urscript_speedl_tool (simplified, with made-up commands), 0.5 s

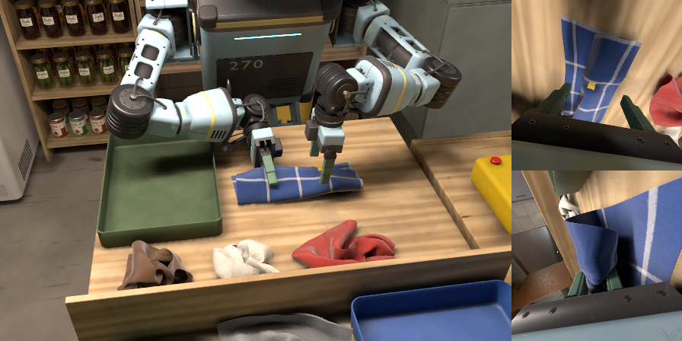R 27 796 955, 21 36 -91, -5 93 36, 26. L 137 760 979, -10 99 -1, 13 1 -99, 92. Base. Camera 832, -1 62 78, 100 1 0

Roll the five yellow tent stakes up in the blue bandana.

right: speedl(in_tool([0.000, 0.000, 0.000, 0.00, 0.00, 0.00]), a=5)
right: rq_move(206)
left: speedl(in_tool([-0.006, 0.005, 0.052, 0.00, 0.00, 0.00]), a=5)
left: rq_move(42)
set_base([0.000, 0.000, 0.000])
